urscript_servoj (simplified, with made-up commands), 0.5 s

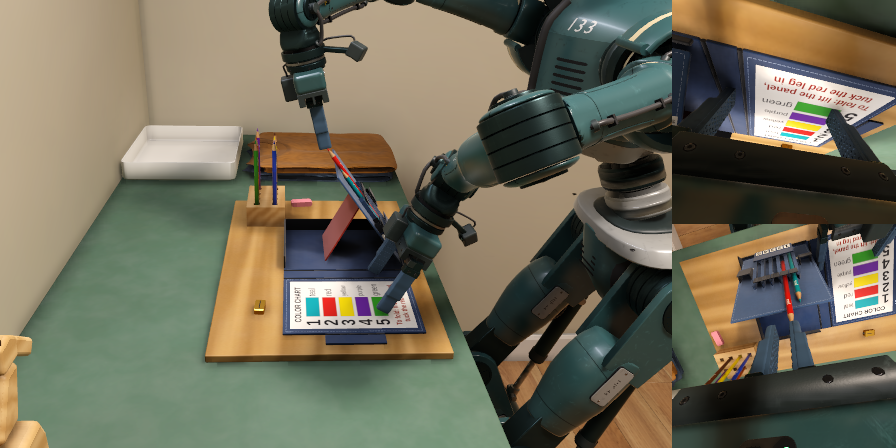R joints 108 6 -111 64 -54 89 -128, 490 -16 219, -24 1 -97, 0 100 1, 15. L joints 88 37 -123 126 36 -70 107, 403 136 31, 48 0 -88, 0 100 0, 109. Torso joints 375. Base. Camera 546 1025 545, -7 -91 -42, -100 6 3
right: servoj([1.8834, 0.1068, -1.9453, 1.1257, -0.9450, 1.5581, -2.2317])
right: rq_move(221)
left: servoj([1.5402, 0.6471, -2.1489, 2.1999, 0.6313, -1.2138, 1.8723])
left: rq_move(2)
set_torso([0.375])
set_base([0.000, 0.000, 0.0000])

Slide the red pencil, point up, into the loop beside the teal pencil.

right: servoj([1.9556, 0.1889, -2.0048, 1.4572, -1.1043, 1.3007, -2.0287])
left: servoj([1.5306, 0.6453, -2.1554, 2.1828, 0.6334, -1.1981, 1.8654])
left: rq_move(0)
set_base([0.000, 0.000, -0.0001])
